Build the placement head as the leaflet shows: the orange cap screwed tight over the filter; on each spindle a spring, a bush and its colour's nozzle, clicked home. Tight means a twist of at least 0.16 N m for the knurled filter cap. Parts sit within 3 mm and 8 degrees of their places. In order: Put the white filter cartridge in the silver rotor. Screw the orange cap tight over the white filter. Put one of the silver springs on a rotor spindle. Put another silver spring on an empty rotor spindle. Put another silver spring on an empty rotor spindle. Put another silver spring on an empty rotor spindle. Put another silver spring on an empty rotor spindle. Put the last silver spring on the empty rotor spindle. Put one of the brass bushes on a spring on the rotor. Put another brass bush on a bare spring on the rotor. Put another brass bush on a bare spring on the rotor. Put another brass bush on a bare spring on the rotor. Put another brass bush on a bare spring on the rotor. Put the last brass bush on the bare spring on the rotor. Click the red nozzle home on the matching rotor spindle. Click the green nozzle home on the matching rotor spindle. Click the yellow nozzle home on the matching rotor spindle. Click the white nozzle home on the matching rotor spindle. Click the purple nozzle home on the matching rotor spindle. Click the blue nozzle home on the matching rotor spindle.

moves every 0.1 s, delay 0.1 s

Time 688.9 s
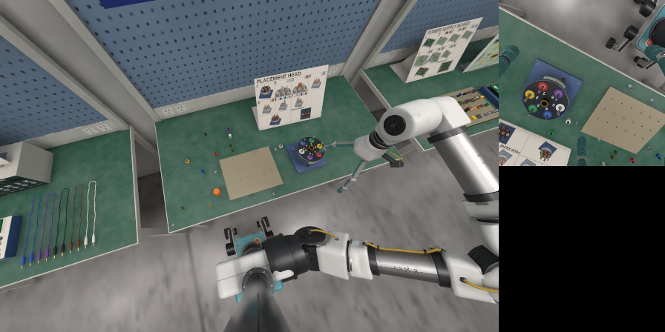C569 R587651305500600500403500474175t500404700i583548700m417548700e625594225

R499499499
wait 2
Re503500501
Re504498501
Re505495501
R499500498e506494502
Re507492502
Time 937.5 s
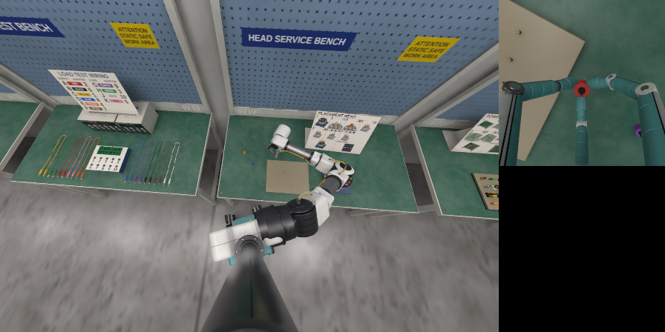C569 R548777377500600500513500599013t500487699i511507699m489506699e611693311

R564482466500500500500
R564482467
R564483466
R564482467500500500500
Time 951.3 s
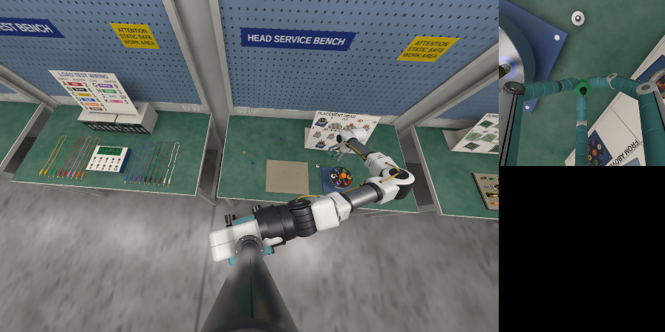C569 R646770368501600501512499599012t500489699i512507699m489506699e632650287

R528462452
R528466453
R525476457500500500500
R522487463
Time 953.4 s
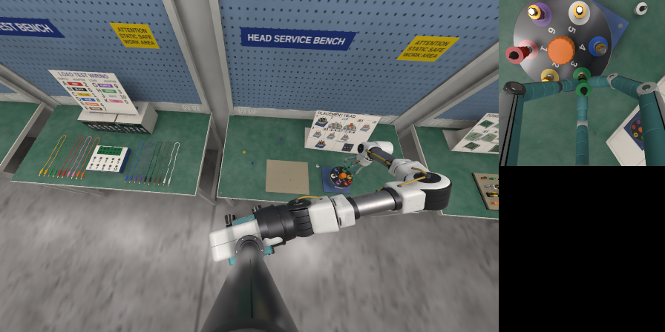C569 R662760344500600502512498599012t500489699i512507699m490507699e632627276

hold
Rt500512496i481490492m518491493
Rt500520492i472484486m528486487
R499501499t500522491i470483484m530484485
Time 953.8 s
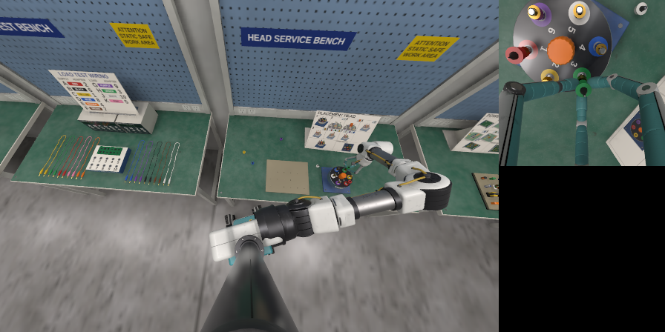C569 R662760344500600502512498599011t500490699i511508699m489506698e632627276

R499502499i470483485
R499504499i470482485m530485486
R499505499m530486486
R499506499t500520492
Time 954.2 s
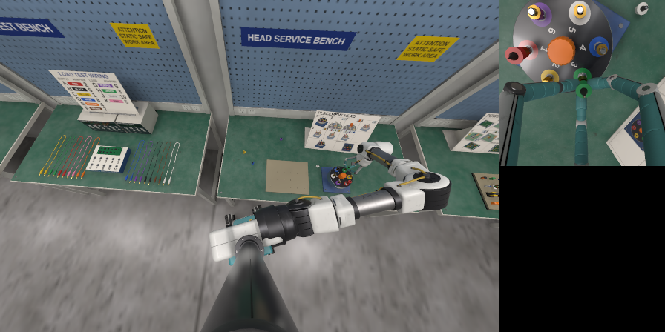C569 R662760344500600502512498599010t500491698i510508698m490505698e632628276

R499506499
R499508499
R499509499i471481485m530487486
hold
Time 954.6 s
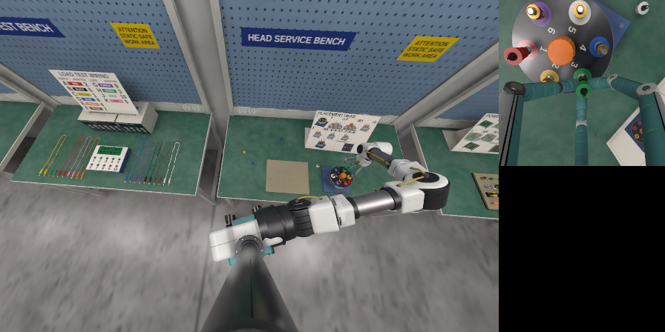C569 R662761344500600503512497599010t500491698i511508698m490505698e633628277

hold
R498503500
R498499499
R498497500
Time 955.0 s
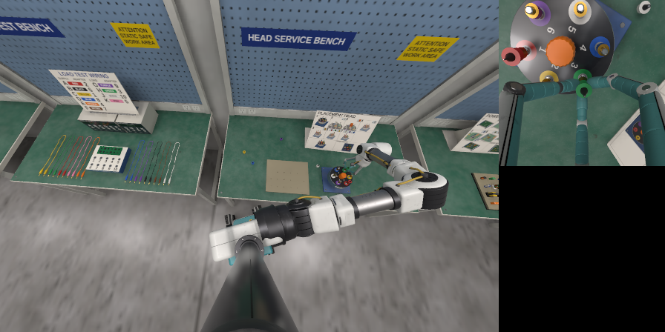C569 R663762344500600503512497599010t500491698i511507698m491506698e633629277

R498495500
hold
Rm530488486
hold
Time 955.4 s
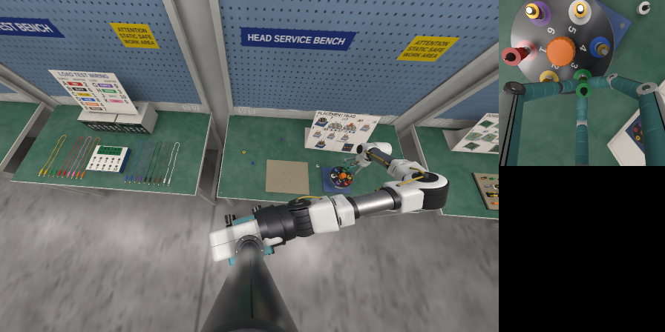C569 R662762344500600502512498599010t500491698i511507698m491506698e632629276

hold
Rt500510497i484491494m516493494
Rt500499500i499500500m500499500
R498496499i501500500m499500500
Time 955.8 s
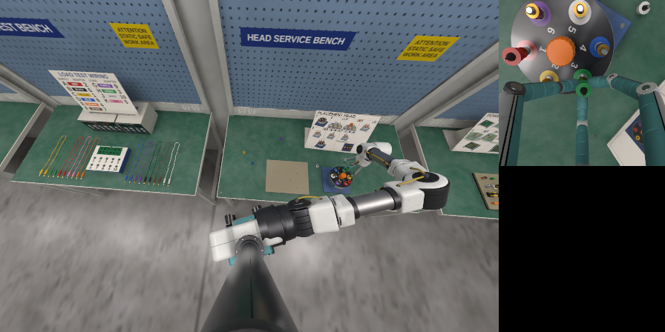C569 R661762344500600502512498599012t500489699i512507699m490506699e632628276

Rt500499500i501501500m499501500
Rt500499499i501501499m499501499
Rt500498499i502501499m499501499
Rt500490500i507504500m493505500
Rt500490501i507504501m491505501
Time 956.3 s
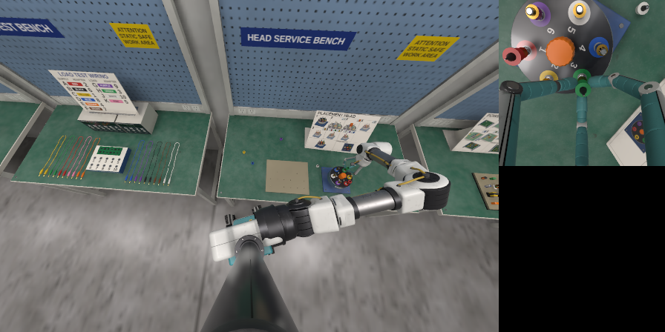C569 R661761344500600503512497599018t500486698i514509698m487508698e632628276

Rm493504501
Rt500498501
R499498499
R499498500
R499498501
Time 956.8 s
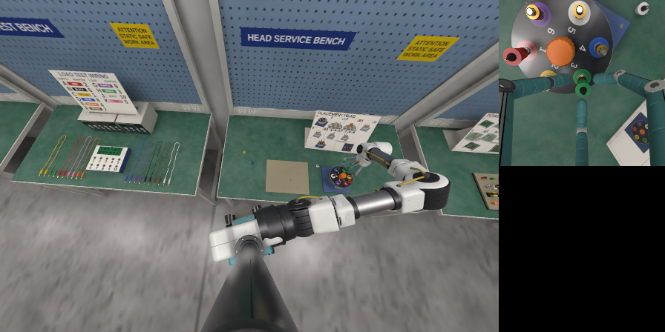C569 R661761344500600502512498599035t500477699i521512699m479512699e632628276

hold
R499498500
hold
hold
R499488498m501499500
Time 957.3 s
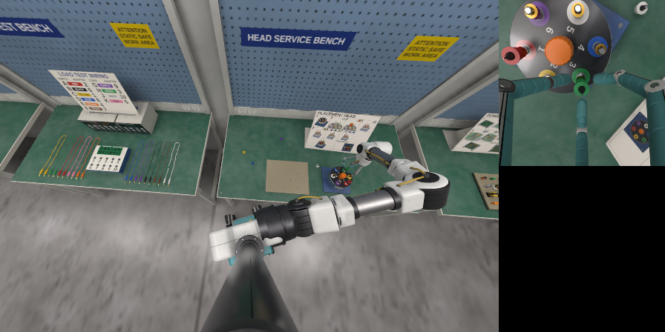C569 R662761344500600502512498599035t500477699i521512699m479512699e632628276

R496478499
R483470502
R467470506
R450480511
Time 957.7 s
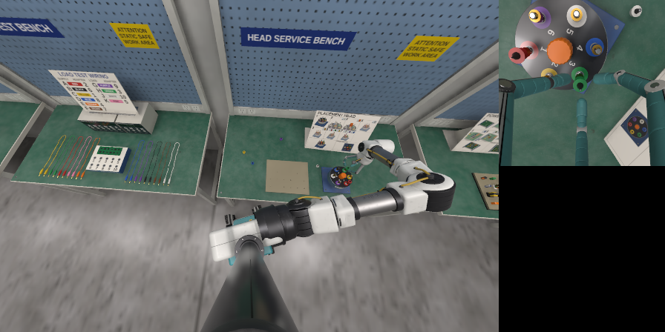C569 R658754345500600503512497599034t500477699i521512699m480512699e631623274

R439491514
R432502516
R430507517
R430510517
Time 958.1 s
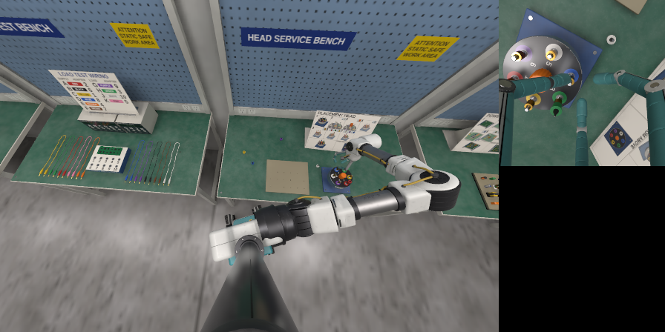C569 R641752349500600502512498599034t500477699i521512699m480511699e630621275

R430511516
R430511516
R430511516
R430510517
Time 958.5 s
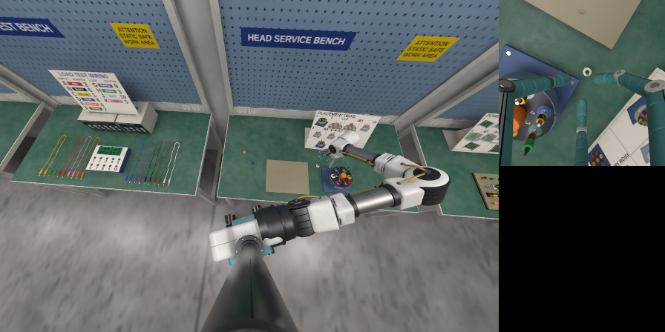C569 R619756355500600502512498599034t500477699i521512699m480511699e631626279

R430511517500500500500
R430511517
R431511517
R431510516
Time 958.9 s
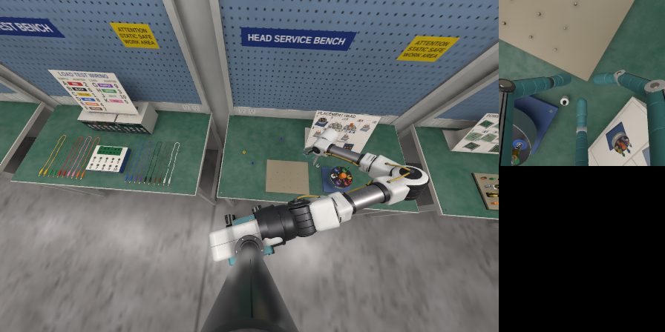C569 R597760361500600502512498599034t500477699i521512699m480511699e633641286

R431510516500500500500
R430510516i500499500
R430511517
R430511517e466570532
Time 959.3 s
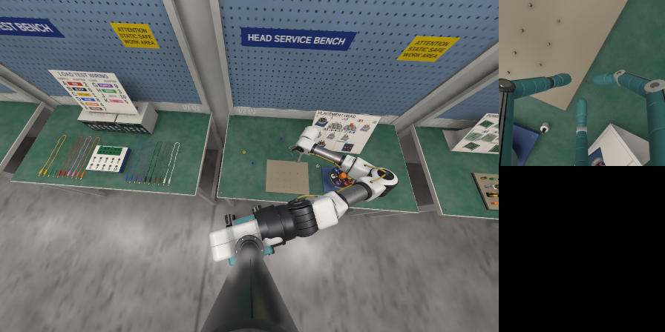C569 R575764366500600501512499599034t500477699i521512699m480511699e630666293

R430511517500500500500
R430510516
R430510516
R430510516
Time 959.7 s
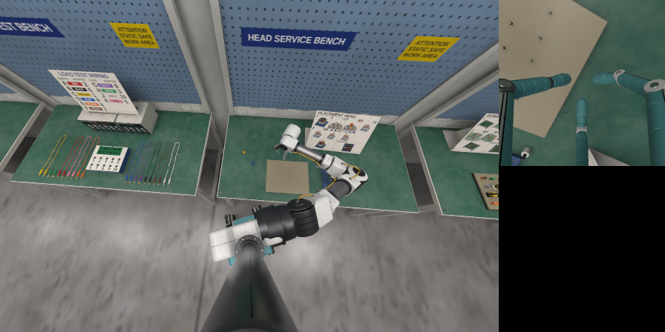C569 R550768373500600501512499599034t500477699i521511699m480511699e614693307

R430511516
R430511517
R431511517500500500500
R431510517
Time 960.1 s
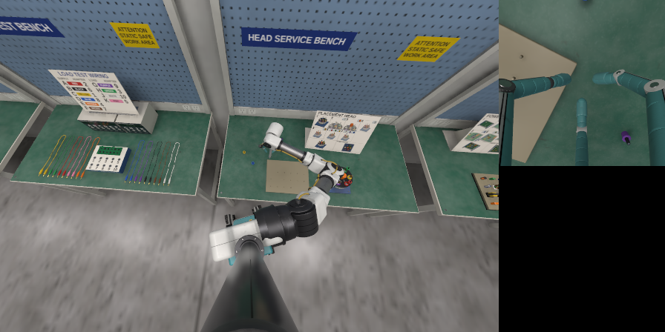C569 R531772378500600501512499599034t500477699i521511699m480511699e601703315

R431511516
R430511516
R431513516
R434516515
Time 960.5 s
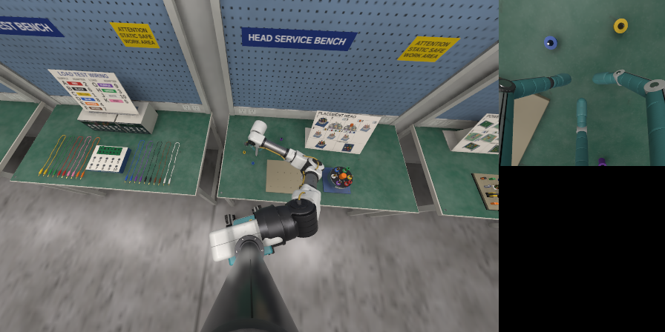C569 R509776383500600500512500599034t500477699i521511699m480511699e581710324

R440521514e445506516
R453527510
R468530507
R483529503
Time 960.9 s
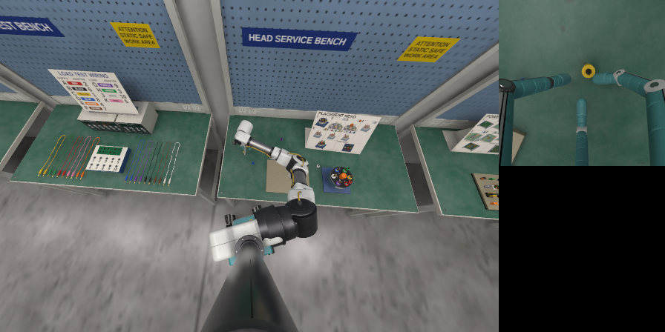C569 R491783388501600500512500599034t500477699i521511699m480511699e563713329

R492524501
R497515499
hold
hold
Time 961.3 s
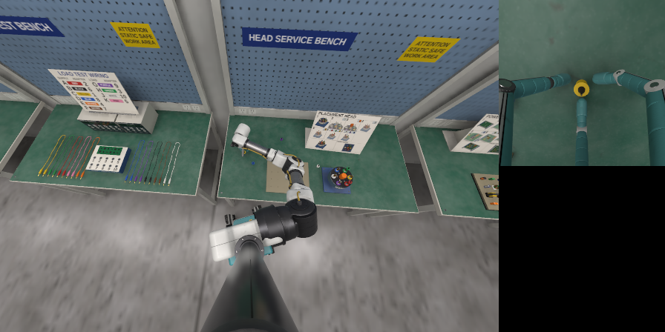C569 R489791389500600500512500599034t500477699i521511699m480511699e558715329

hold
R500499499
R500499499
hold
hold
R500500499
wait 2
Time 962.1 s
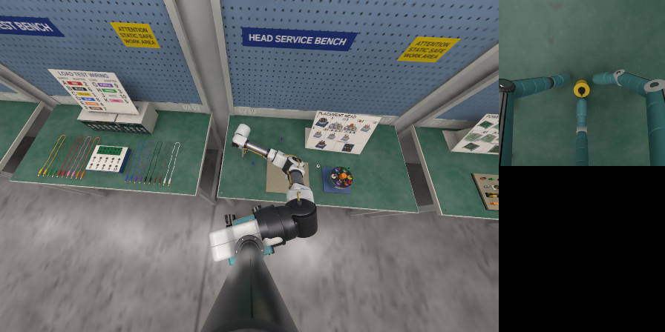C569 R489791389500600501512499599034t500477699i521511699m480511699e558716329

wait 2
R500498499
R500497499499499500500t500505499i494497499m505497499
Rt500502500i498500500m501499500
Rt500504500i496498500m503498500
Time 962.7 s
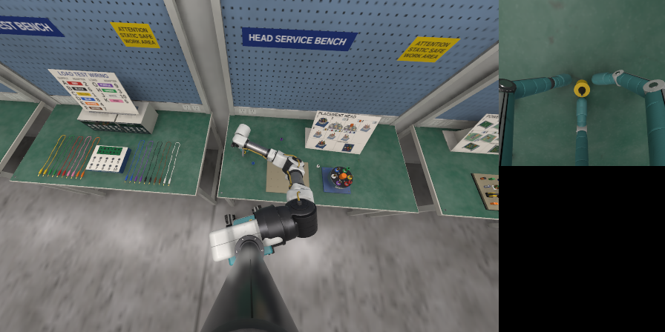C569 R489791389500600500512500599028t500479699i518510699m482510699e558716329

Rt500504501i497498501m503499501
hold
Rt500505500i496498500m504498500
Rt500506500i495497500m504497500
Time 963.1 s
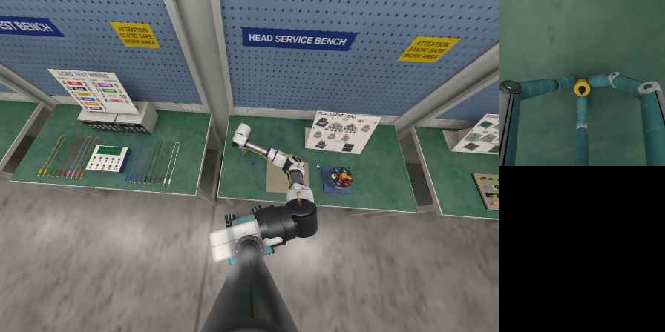C569 R489791389500600500511500599021t500484700i515508700m485509700e558715329

Rt500506500i495497500m504497500
Rt500501500i499500500m504497500
R500499499t500504498i495497498m505497498
Rt500508496i489494495m510495495
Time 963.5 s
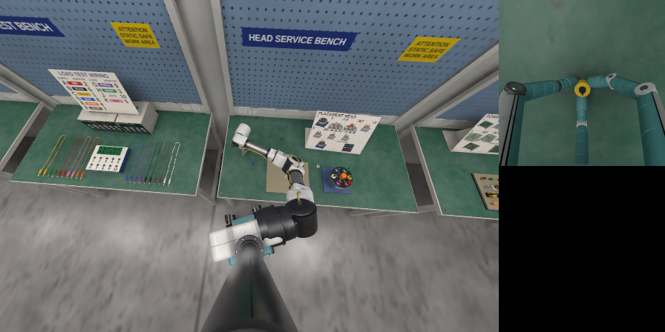C569 R489791389500600500511500599015t500487700i512507700m488507700e558715329

Rt500507498i492495497m507496497
hold
Rt500505499
Rt500505498
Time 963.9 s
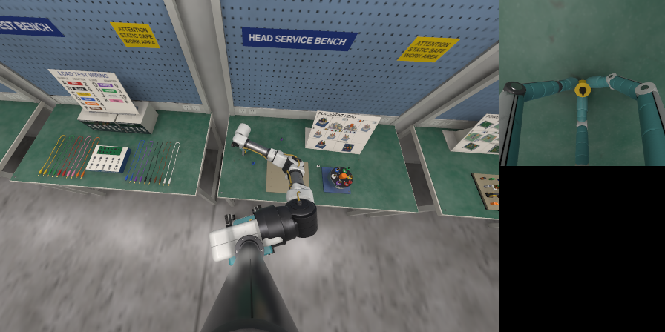C569 R489791389500600500511500599013t500488700i512507700m488507699e558715329

hold
hold
R500488498t500506498i491495497m508495497
R503478497
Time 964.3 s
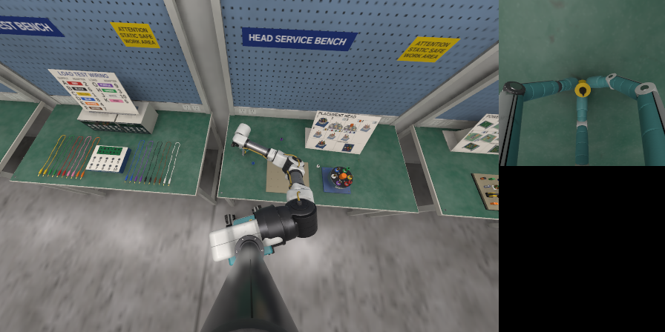C569 R489791389500600500511500599013t500488699i512507700m488507699e558715329

R516469494
R531466489i491495496m509495497
R547469484
R558474480e559489485
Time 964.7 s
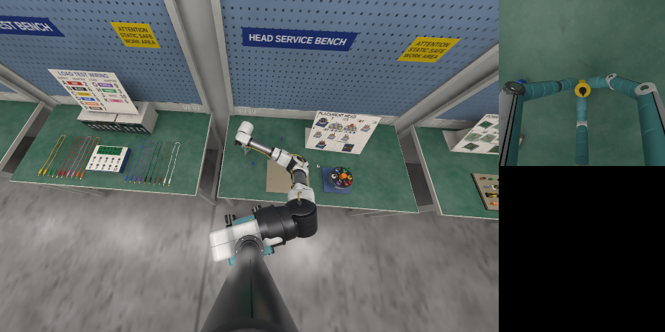C569 R495782387500600500511500599013t500488699i511507699m488507699e564714329

R564480478t500507498i490494496m510494496e564487481
R567484477e565484477
R567486477500500500500e564482474
R568486477e562478471
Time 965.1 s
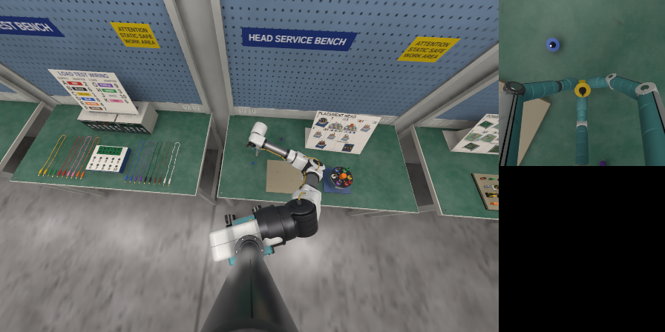C569 R518776380500600500511500599013t500488699i511506699m489507699e588709321

R568486477e561473469
R568486477e559468468
R567487477500500499500e558462466
R567487477
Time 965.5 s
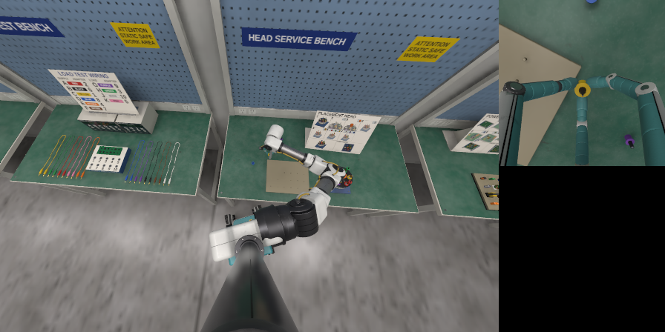C569 R537772374500600501511499599013t500488699i511506699m489507699e603703313

R567486477
R567486477
R567486477500500500500
R568486477
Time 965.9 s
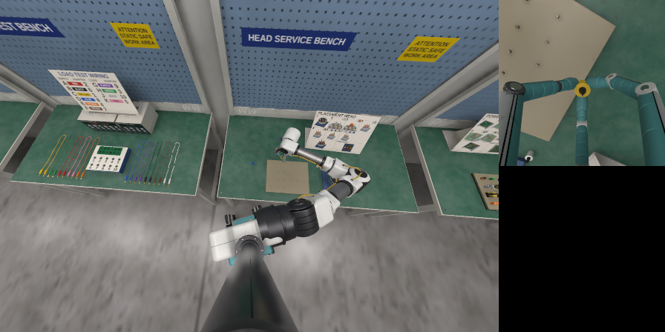C569 R558769367500600501511499599013t500488699i511506699m489507699e620688302

R567486477
R567486477
R567486477
R567486477500501500500
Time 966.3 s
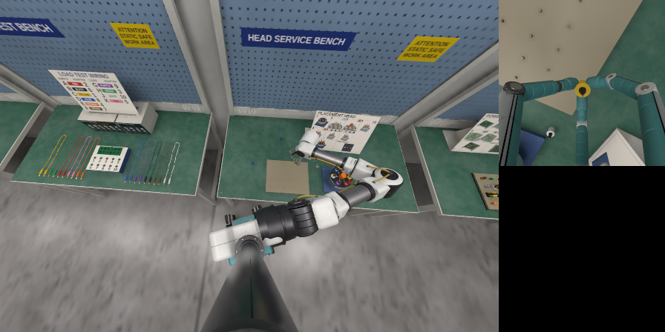C569 R580765360500600501511499599013t500488699i511506699m489507699e631662291

R568485477
R568485477501501500500
R568486477e494442479
R568486477
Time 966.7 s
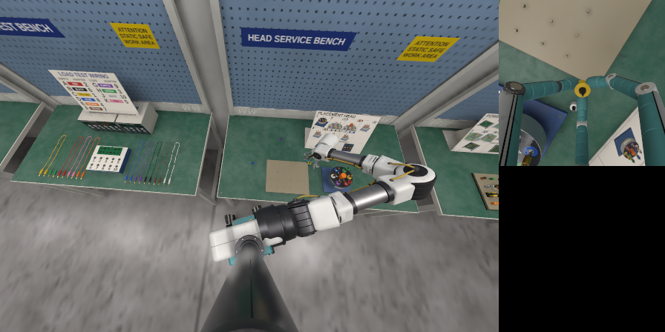C569 R605760352500600502512498599012t500488699i511506699m489507699e631629283

R568486477
R568486477
R568486476
R567486477
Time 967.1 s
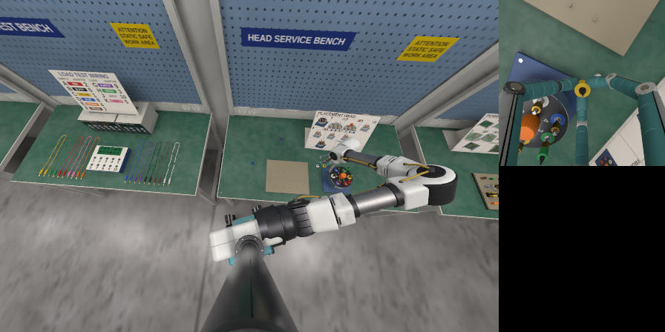C569 R627756345500600502512498599012t500488699i511506699m489507699e629618277

R568486476500500499500
R567487477
R567489477i489496496
R565493478
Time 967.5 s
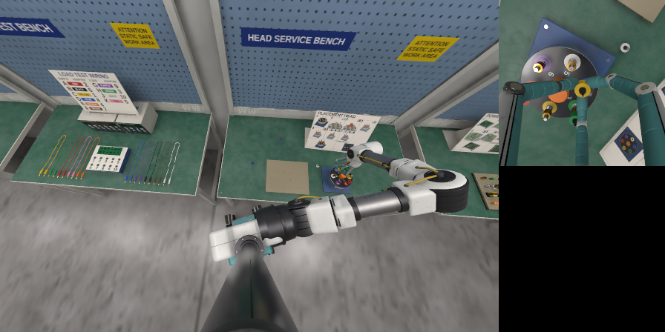C569 R646753339500600503512497599012t500488699i511506699m489507699e628615273

R558500480
R547508483
R531514488
R517517493
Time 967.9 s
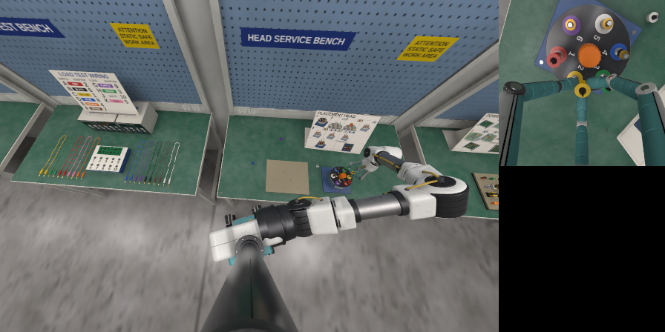C569 R665754332500600503512497599012t500488699i511507699m489507699e630619270

R506514496
hold
R499502499501500499500i490494497m511494496
hold
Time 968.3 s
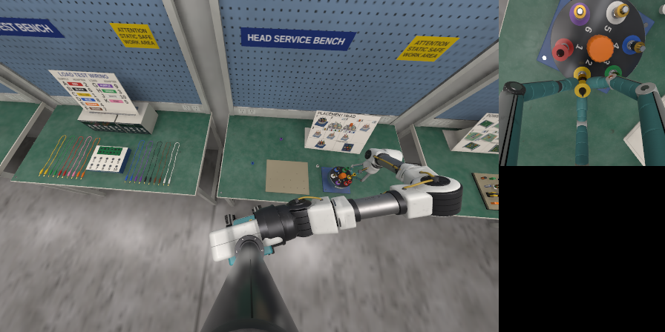C569 R667758331500600502512498599012t500488699i511507699m489507699e631621271

hold
R499498499500500500500
hold
hold
R498499499
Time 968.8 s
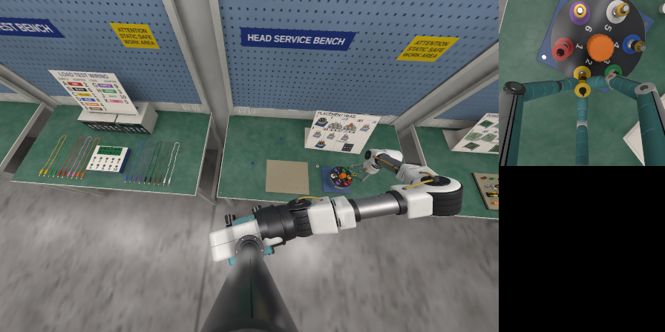C569 R667758331500600503512497599012t500488699i511506699m489507699e631621271

hold
hold
R497499499
hold
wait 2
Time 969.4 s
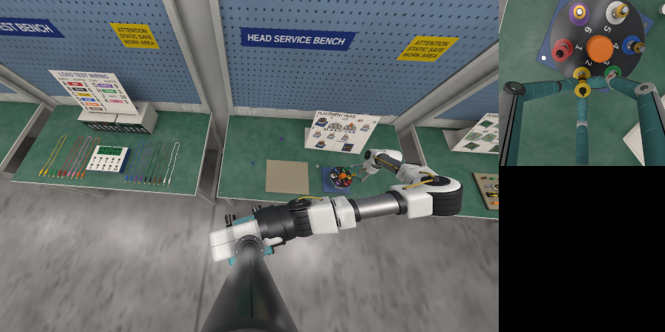C569 R667758331500600503512497599012t500488699i511506699m489507699e631621271

hold
R499499499
R500500500
R500502500
R499503500
R499503499
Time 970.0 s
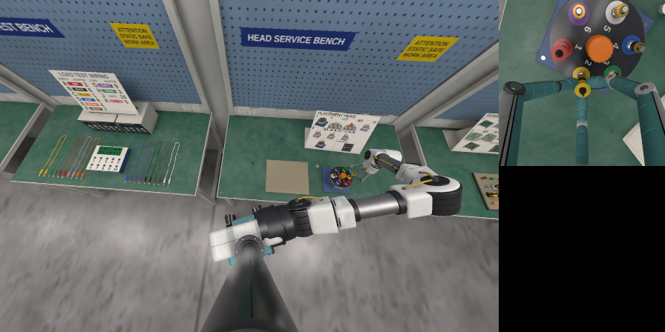C569 R667759332500600503512497599012t500488699i511506699m489507699e631621271

R499503499
Ri489495496m510493496
hold
hold
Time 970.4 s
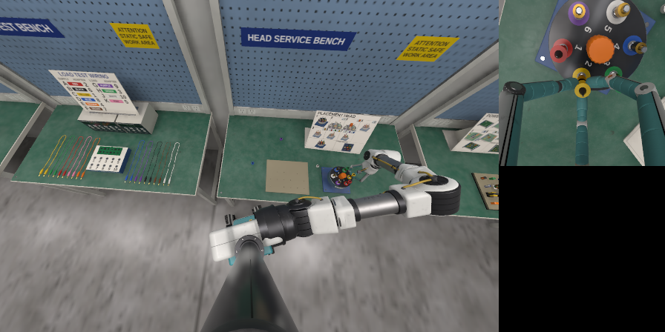C569 R667760332500600503512497599012t500488699i511506699m489507699e631622271

Rt500510497i486494495m513492495
Rt500517494i477489490m523487490
R499501499t500523490i470484485m530483484
R499503499m530483484
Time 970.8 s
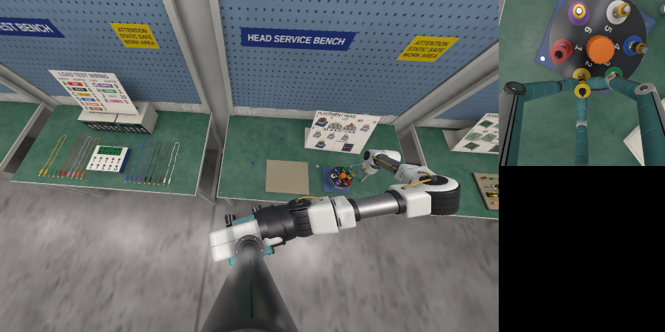C569 R667760332500600503512497599011t500489699i510506699m489506699e631622272

R499504500m531482484
R499505500t500520492
R499506500i470485485m530481484
R499507500
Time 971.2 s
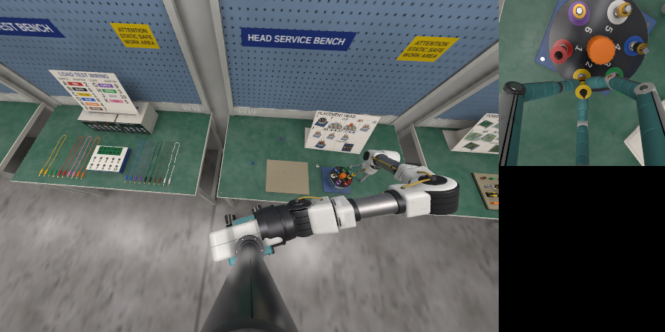C569 R668761332500600503512497599010t500491698i510505699m490507699e632623272

R499508500
R499509500
hold
Ri469487486m529481485
